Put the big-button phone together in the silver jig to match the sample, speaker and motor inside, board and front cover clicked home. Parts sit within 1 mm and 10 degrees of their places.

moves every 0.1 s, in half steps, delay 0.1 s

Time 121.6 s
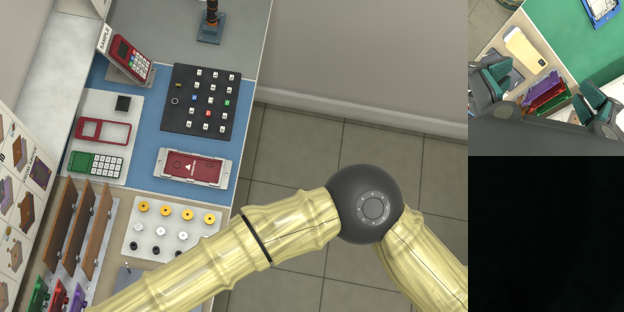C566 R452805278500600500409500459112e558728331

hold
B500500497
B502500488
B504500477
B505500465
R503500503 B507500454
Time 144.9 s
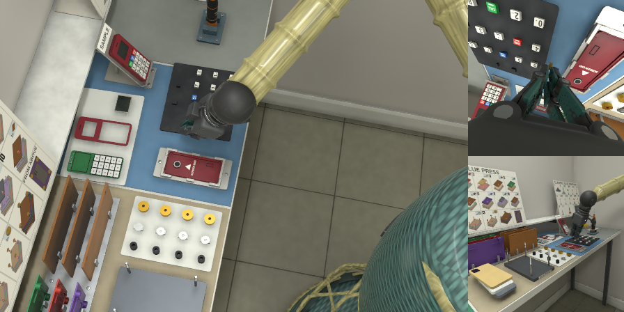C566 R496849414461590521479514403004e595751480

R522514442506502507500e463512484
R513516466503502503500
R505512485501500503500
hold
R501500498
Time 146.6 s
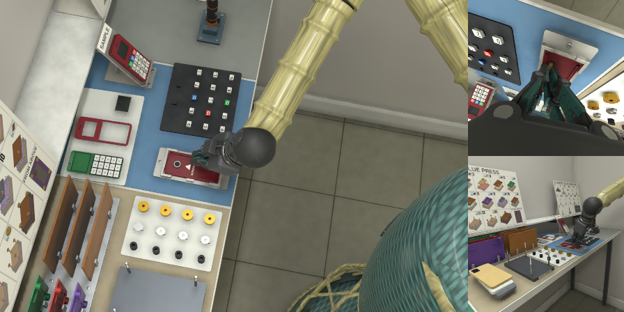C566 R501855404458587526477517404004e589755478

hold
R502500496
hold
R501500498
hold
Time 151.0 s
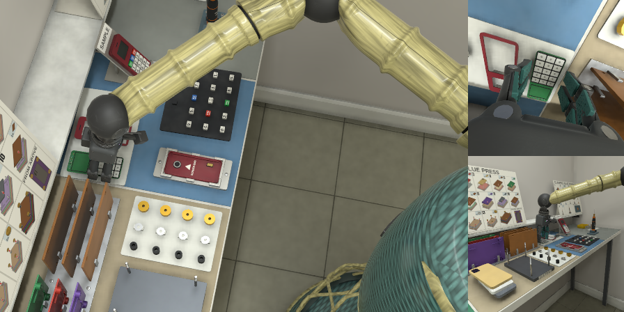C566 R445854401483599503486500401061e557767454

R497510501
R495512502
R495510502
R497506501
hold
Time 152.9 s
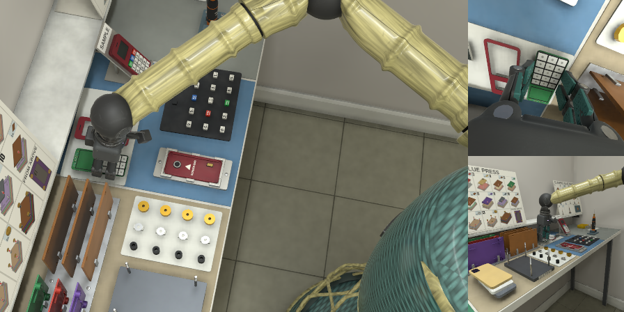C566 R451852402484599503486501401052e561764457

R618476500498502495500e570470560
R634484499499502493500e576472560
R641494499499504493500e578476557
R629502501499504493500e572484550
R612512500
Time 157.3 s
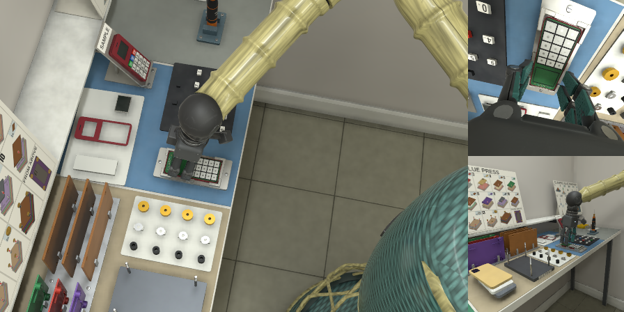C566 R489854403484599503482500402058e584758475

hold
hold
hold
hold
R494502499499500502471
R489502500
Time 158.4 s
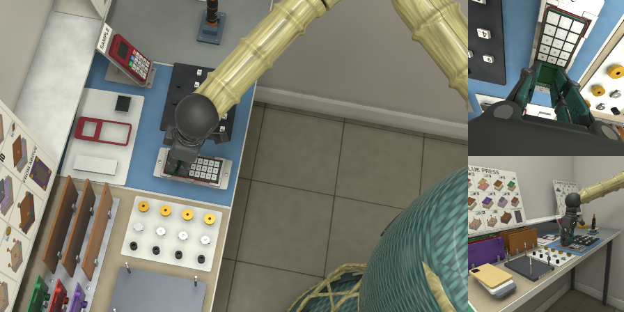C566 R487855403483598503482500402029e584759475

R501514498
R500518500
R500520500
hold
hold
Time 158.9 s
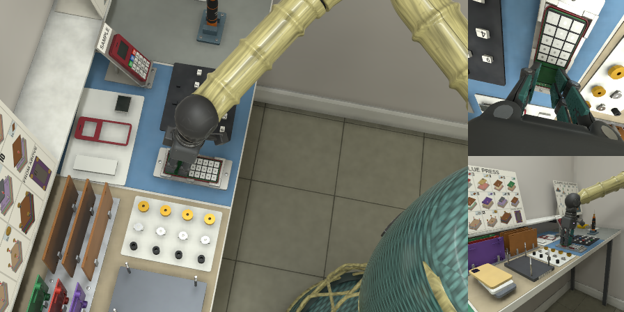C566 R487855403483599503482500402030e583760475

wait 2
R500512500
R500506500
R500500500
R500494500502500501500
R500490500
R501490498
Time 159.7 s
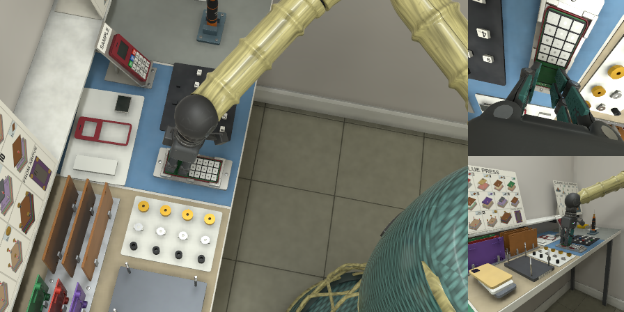C566 R487855403483599504482501402029e583758475

R501494498
hold
hold
R500500500
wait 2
R496490505500498500523
R488480512
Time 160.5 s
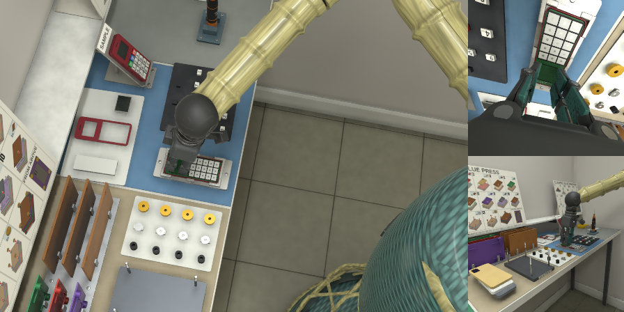C566 R487853403483598504482501402029e584757475

R467476534e502500501
R443478558e498504499
R420484580500498500500e491512496
R406492592500496500500
R401502598
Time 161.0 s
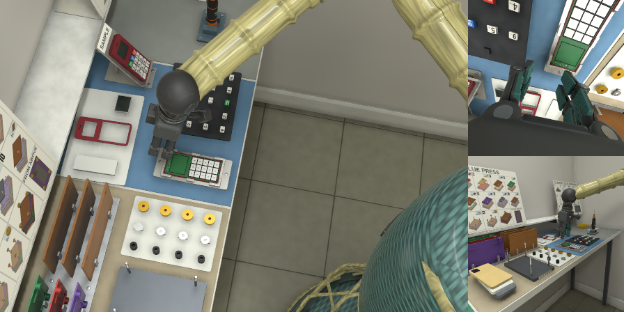C566 R476848415483599503484501401052e583758475

R403508599501498503500
R415516587501498503500
R431520570502498501500
R454520545
R477518522
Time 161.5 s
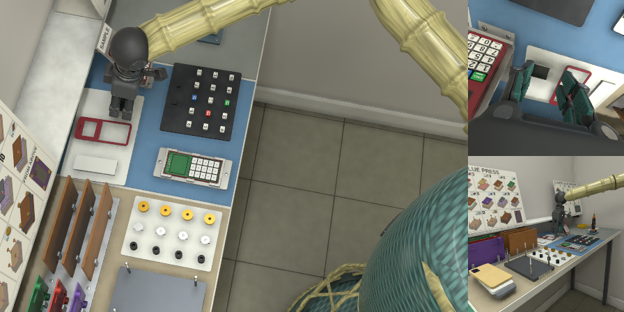C566 R451852441484599502486500401052e573767468

R492512507
hold
hold
hold
hold
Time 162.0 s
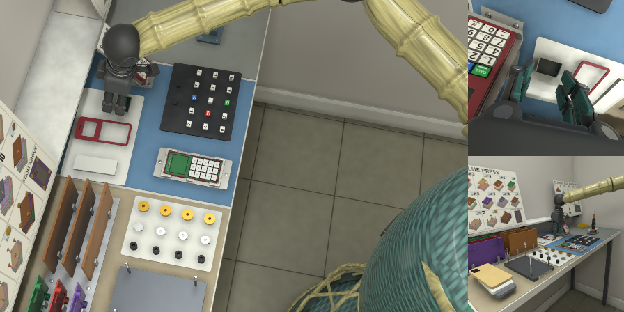C566 R450854442483599503486501401052e572768468

R500504500
R500510500
R501512498
R501510498499498502500
R501506498
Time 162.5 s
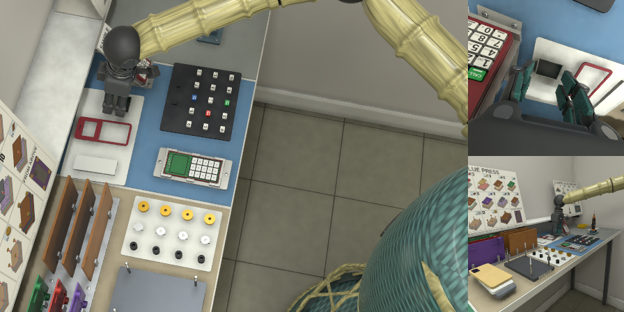C566 R450856442483598503487501401052e572769468

R502502501500500500500
hold
hold
hold
R500500500500500500479
hold
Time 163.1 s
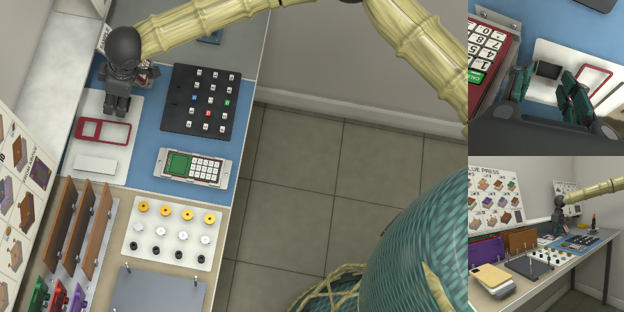C566 R450856442483598503487501401052e572769468

hold
hold
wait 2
R502496496
R506488492
R521478477498502499500
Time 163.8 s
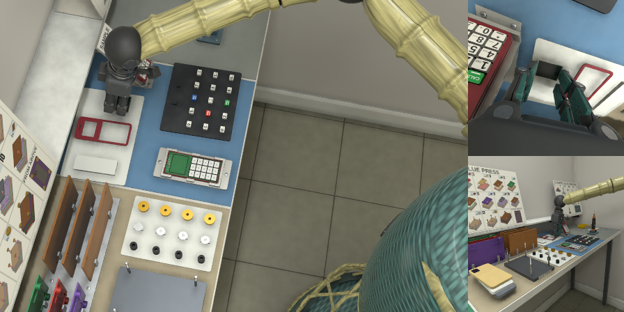C566 R450856442483598503487501401042e573768468

R540474454499502497500
R561474433498502495500e522474514
R578480414498502495500e526474516
R586488405496502494500e526478516
R588496401496504494500
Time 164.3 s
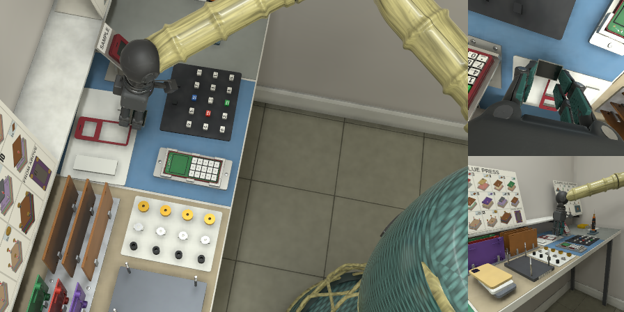C566 R462850428485599502485500401042e578762472

R581504407496504494500
R571510420498502495500
R552514442498502495500
R531518466
R514516484
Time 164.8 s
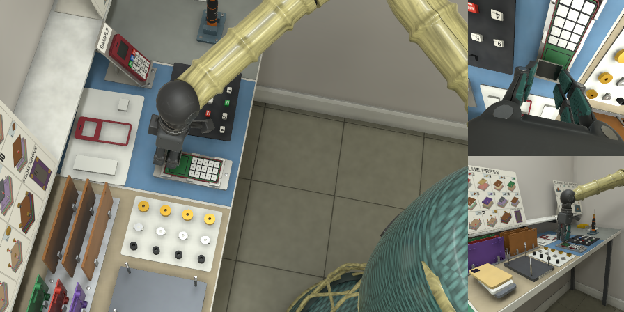C566 R482851406488599501482499402042e581758473

hold
R501500498
hold
hold
hold
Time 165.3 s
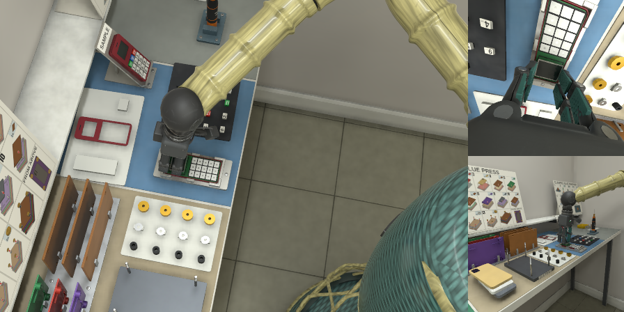C566 R484853404489599501482499402042e581759473

R501504498496500498500
R503508499494502499500
R502508501
R500506500497500501500
R500504500497500501500
R500504500
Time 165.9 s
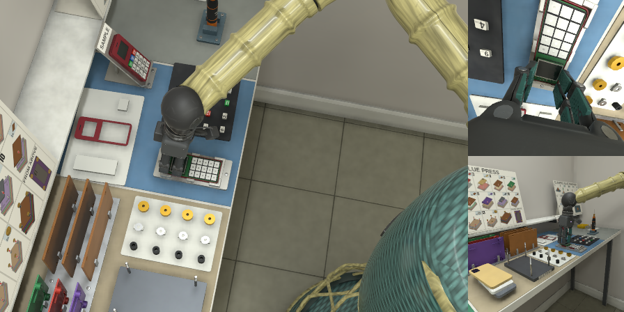C566 R484855404489599497482495402042e582761474

R499502502
R498502504
R499502502505500502500
R501504498510500507500
R501502498507500508500
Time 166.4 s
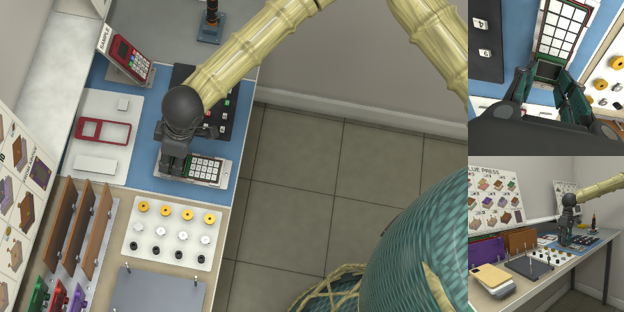C566 R484855404488599498481496402042e582761474

hold
R500502500
hold
hold
R500502500500500500510
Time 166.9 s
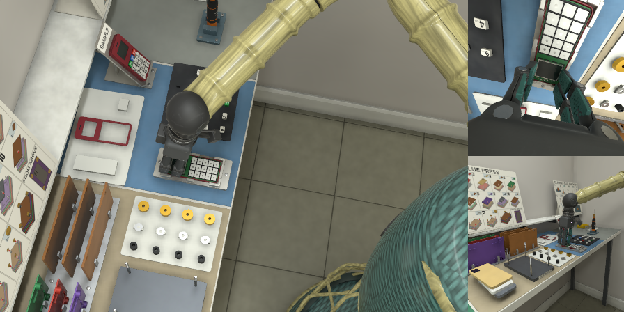C566 R484855404485599502482499402042e582760474

R500502500500500500507
hold
hold
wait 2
R501498498
R501494498
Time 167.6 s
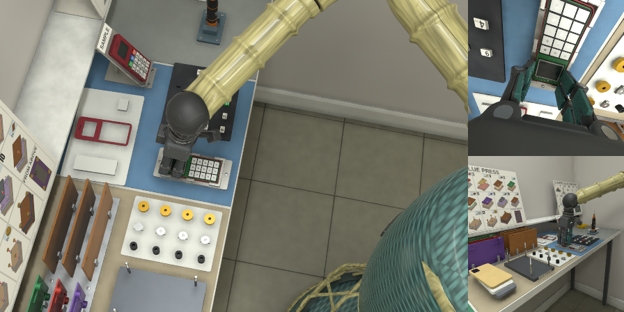C566 R484855404485599502482499402049e581760474

R500492500e502502501
R500490500e502502501
R500492500
hold
hold
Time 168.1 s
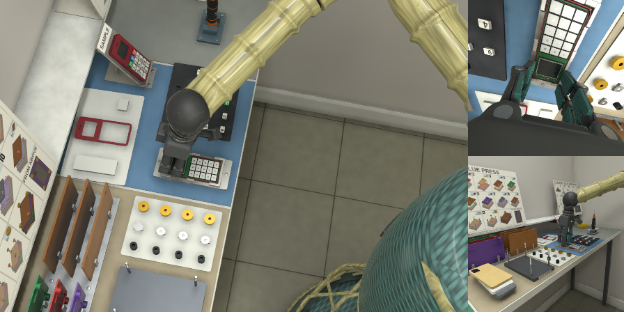C566 R484853404485599502482499402049e582759474

hold
R503492503500500500471
R508482512
R521478536500498500500
R538480561
R554488585502498501500
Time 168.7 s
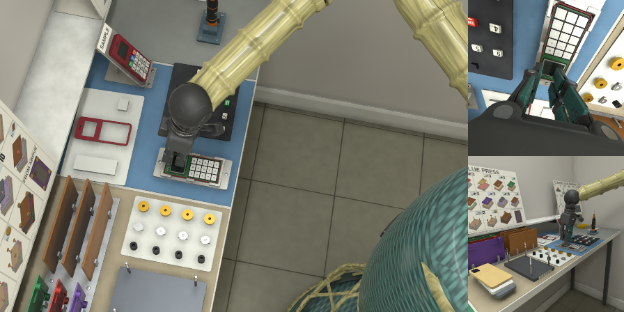C566 R487850409485599502482499402020e590756478

R562496602502496501500e597498548
R564506606e605512549
R564514606502498501500
R556520591502498501500
R543520570
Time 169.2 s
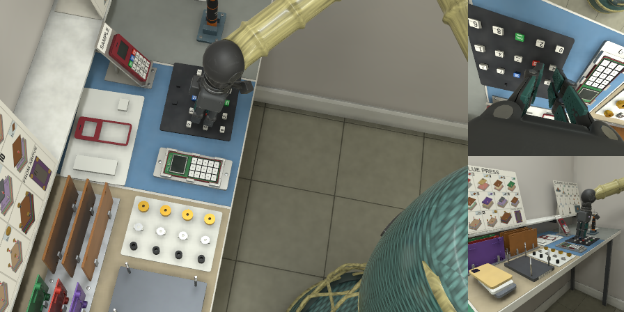C566 R504851436483599502485500401020e616758490

R528520545
R515518524
R504514511502498501500
R501510503
hold
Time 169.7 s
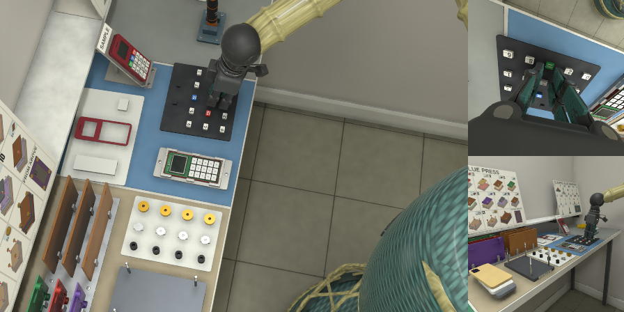C566 R510856445483598502486500401020e622760492

R501502498
hold
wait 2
R498500499500500500486
hold
hold
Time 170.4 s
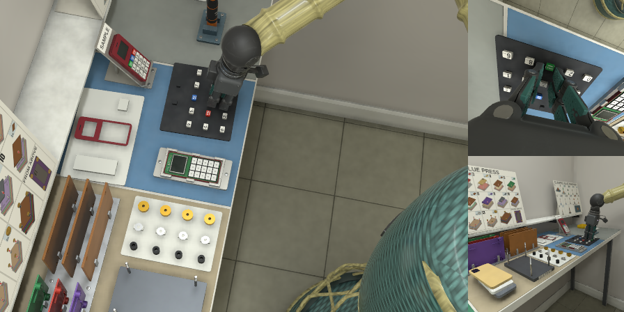C566 R510856445483598503486500401014e622760492

hold
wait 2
R499494497
R498486490
R489478471497502503500e493496497
R478472446495502506500e479496493
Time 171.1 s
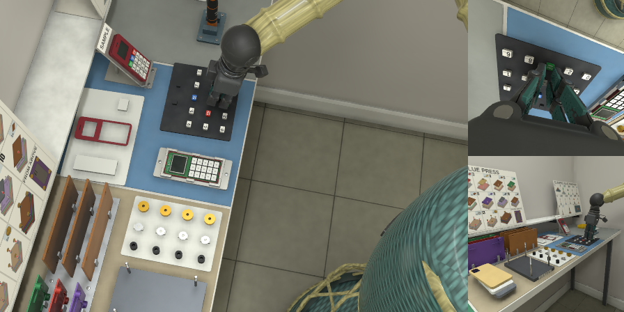C566 R509855444483598502486500401013e621759491

R466474419494500508500e459498488
R457476395493500510500e440498482
R452486382491502509500e427504476
R451492379491502511500e425508473
R456500388492500512500e429514473
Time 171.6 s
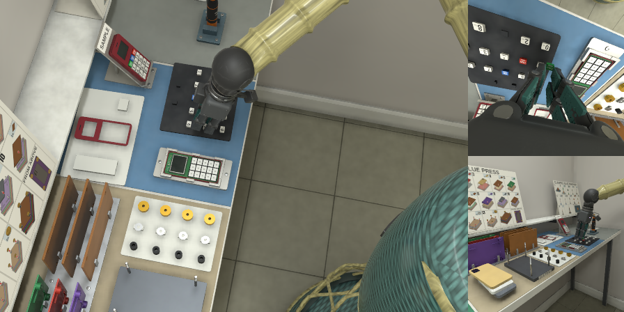C566 R499849419475597497484493401013e605759486

R462506404493500510500e440524477
R472512430494502508500e454526481
R483516460495502506500e473518488
R493512481
hold
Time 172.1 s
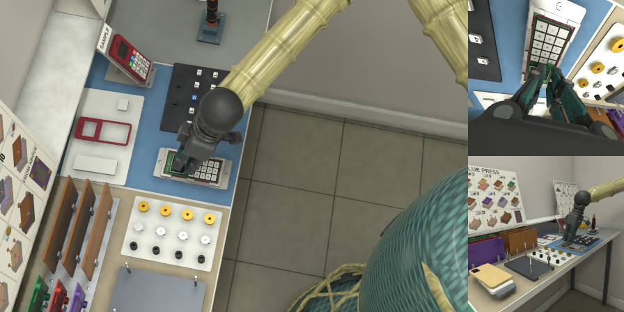C566 R491851400468595493484487402013e594763481

hold
hold
R500502500
hold
hold
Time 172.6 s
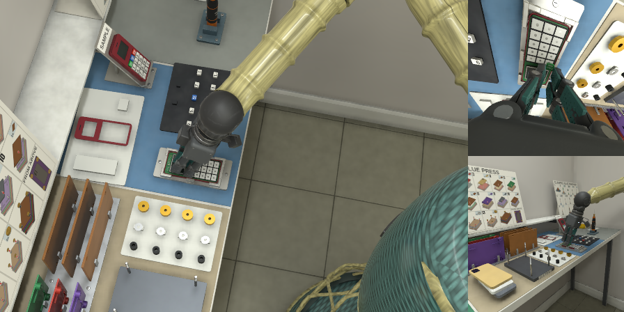C566 R491852399468594492484486402013e594763481

hold
R498502499
R498506499500498500500
R500508500
R500506500
R500504500
R500504500
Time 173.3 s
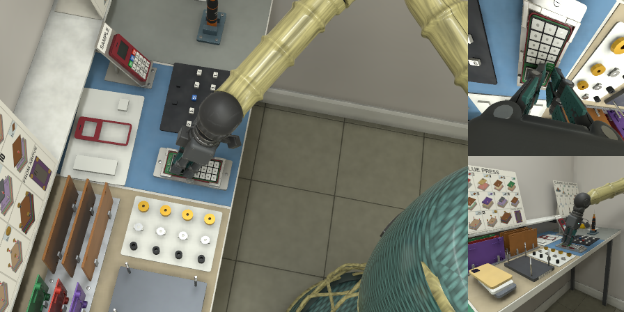C566 R490853399468594492485486402013e593764481

R502502501
hold
hold
R500500500
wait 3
R500500500500500500510
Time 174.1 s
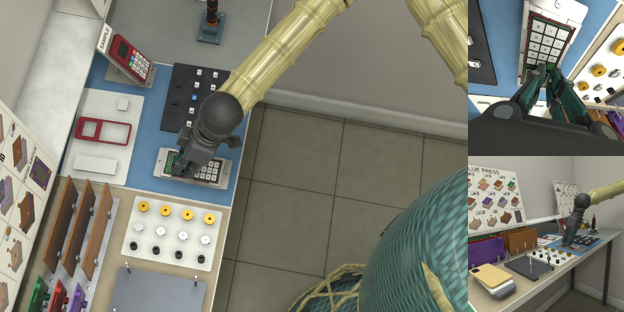C566 R491854399468594492485486402013e594764481

R500500500500500500507
hold
hold
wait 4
R501492503
R502486510
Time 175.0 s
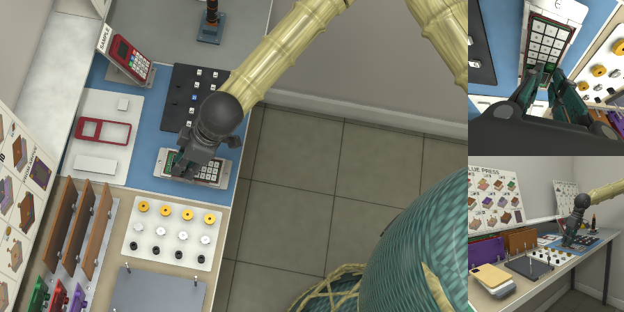C566 R491854399468594492485486402020e594764481

R507482529503500497500
R509482552504500495500
R511484577504500495500e546490520
R516490597505500494500e558494526
R520496612506498492500e561492525
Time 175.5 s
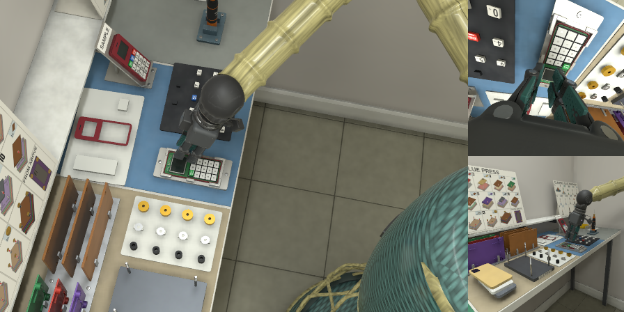C566 R493850410470595494485489402020e601761484

R522500622506498492500e559490520
R522504626506500492500e557498519
R521508625507500490500
R520512616506500492500
R518514602506500492500
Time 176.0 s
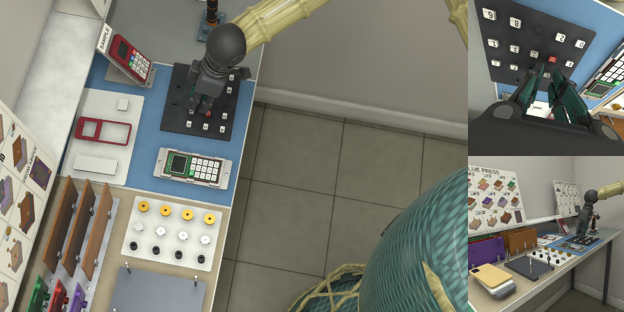C566 R498850443478597499485495401020e616760490

R513514583507500494500
R510514566506500496500
R506516540503498497500
R504514520
R501512507503500499500
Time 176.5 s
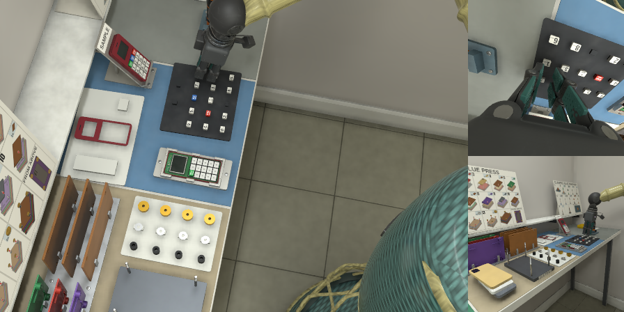C566 R502854464482598502486500401020e622761492

R499508502
R498504499
R501502498
R501500498
hold
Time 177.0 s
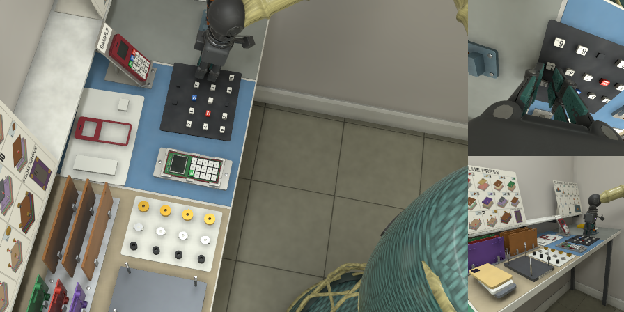C566 R502856465483598503486501401020e622761492

hold
R500500500500500500487
hold
hold
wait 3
R500496496e502506501
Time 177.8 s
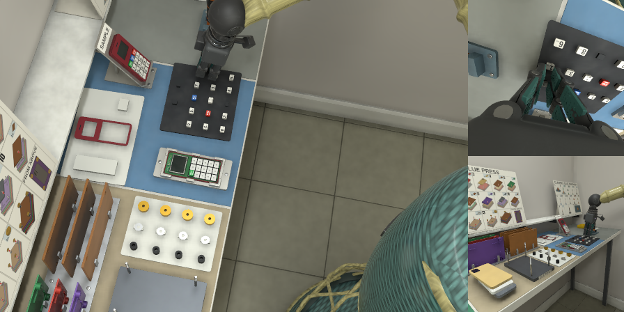C566 R502856465483598503486501401013e622761492

R499490493
R496484479497502501500
R495478458497502503500
R492478435496500505500
R489480412495500506500
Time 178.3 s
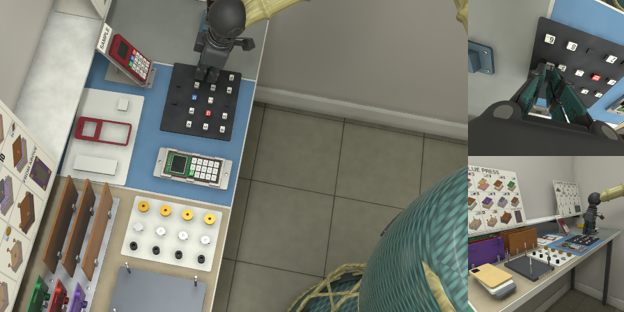C566 R502853460482598502485499401013e622761492

R485482392495500506500
R484484379494500508500e459500488
R483488372494502508500
R484494370492502507500
R485498377492500507500
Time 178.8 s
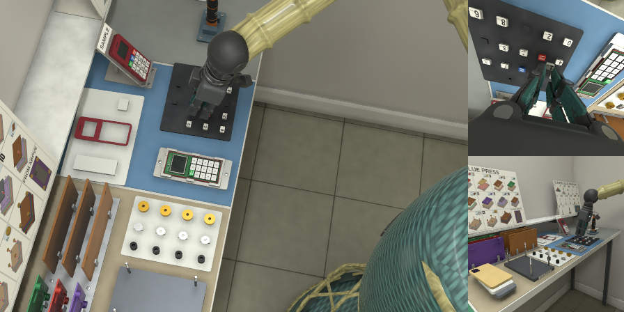C566 R498849431475597498485494401013e612759489

R485502386492500507500e447514481
R487506402494500508500e450516480
R491510422495500506500e456516480
R494512445e472512490
R496512470497500503500e482514492
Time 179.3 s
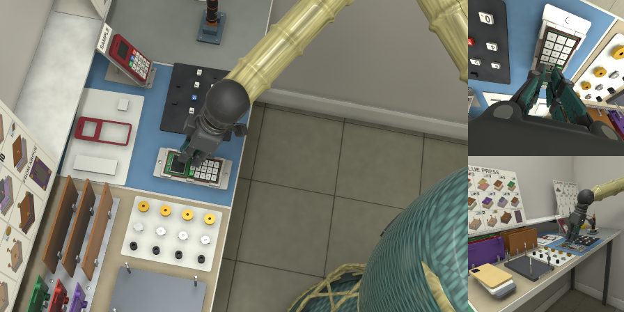C566 R494850401469595493485488402013e596762482

R497508488e493508497
R500506496e496508498
hold
hold
hold
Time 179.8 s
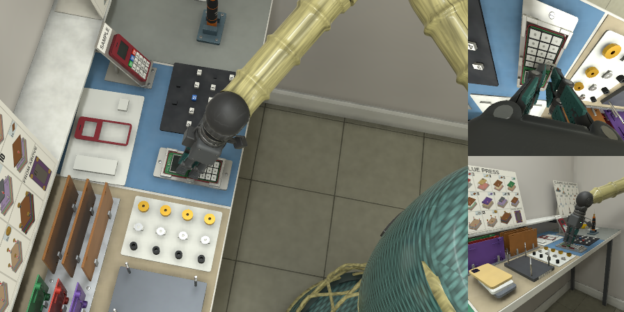C566 R494852398468594492485486402013e595763482

hold
hold
R500502500502500501500
R500506500
R500508500
R500508500
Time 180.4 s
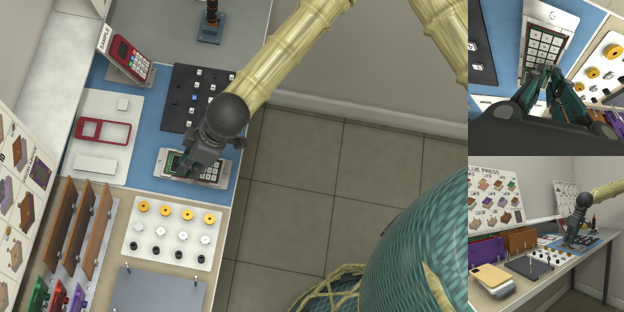C566 R494853398467594493485487402013e595763482

hold
R500502500
R502502501
hold
R502500501
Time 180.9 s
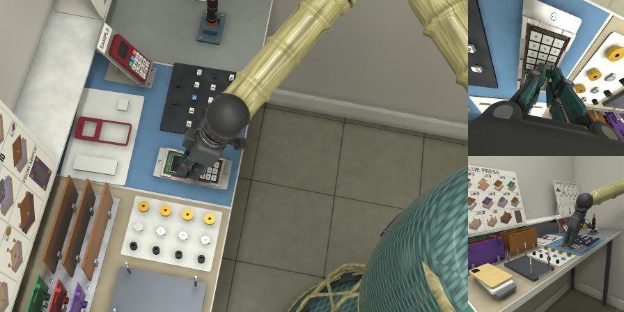C566 R494854399467594493485487402013e595764482

hold
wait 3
R500500500500500500510
R500500500500500500507
hold
hold
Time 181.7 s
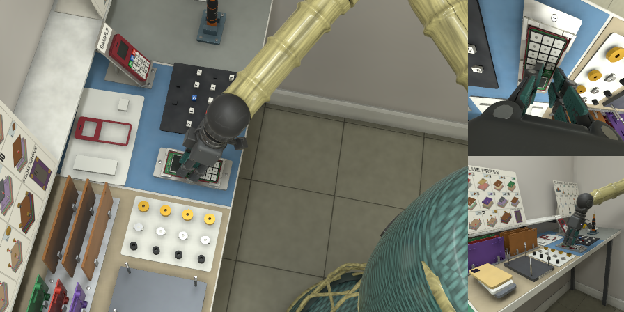C566 R494854399467594492485487402020e595764482

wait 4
R500486509502500496500
R502474525504500495500
R506476560509500491500
R510488594510498487500e537478515
R511504612509498484500e537488515
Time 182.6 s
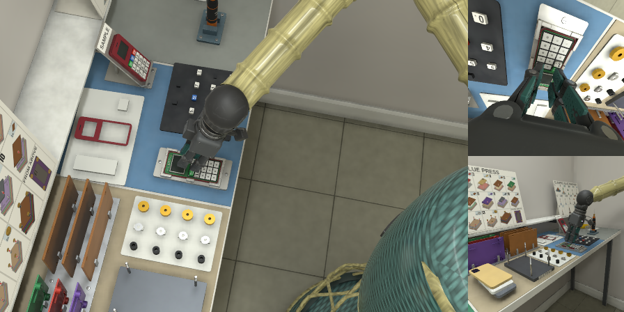C566 R495850408472596497484492402020e600758484

R511520608510498483500e529500513
R508526576510498487500e511502505
R504526541508500493500e500504500
R502520516
R500514504
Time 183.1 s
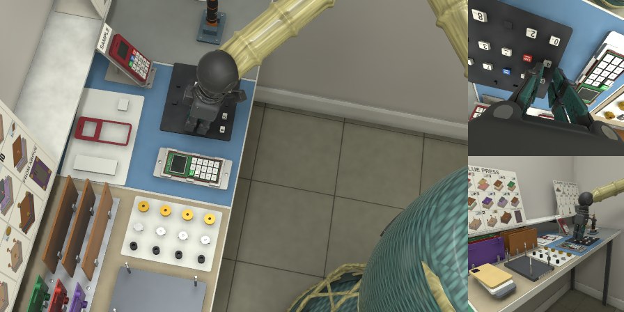C566 R497854428483598503485500401020e604759486

hold
hold
hold
R500500500
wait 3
R500500500500500500487
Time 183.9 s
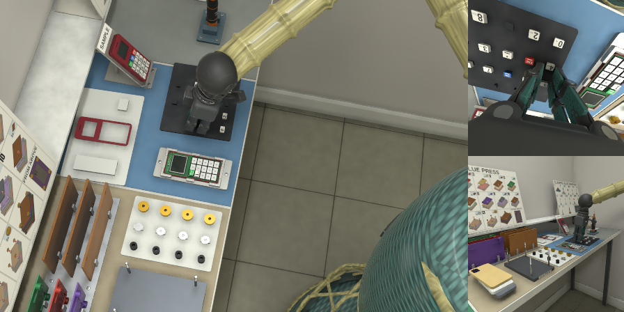C566 R497856429483598503485501401020e604759485

hold
hold
hold
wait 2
R499492493
R500480485497500503500
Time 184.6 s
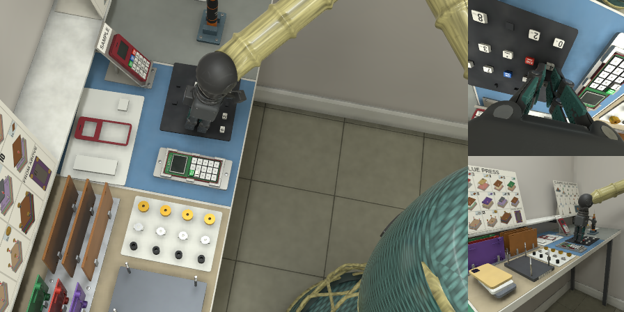C566 R497856429483598503485501401013e604760486

R499468458494500508500
R501464419491500511500
R501472391490502513500e479502493
R499488381489502515500
R499504399489500515500
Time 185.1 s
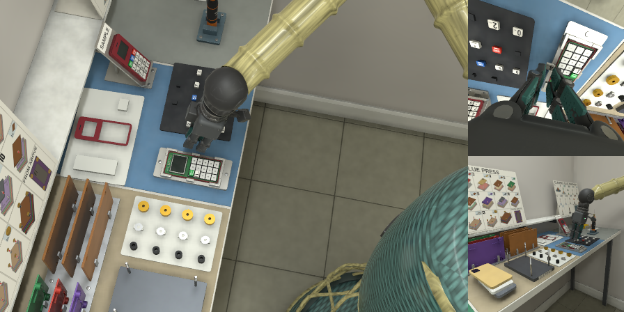C566 R497849410474597497484493401013e602758484

R500516436491500511500
R500518470
R500510489
hold
hold
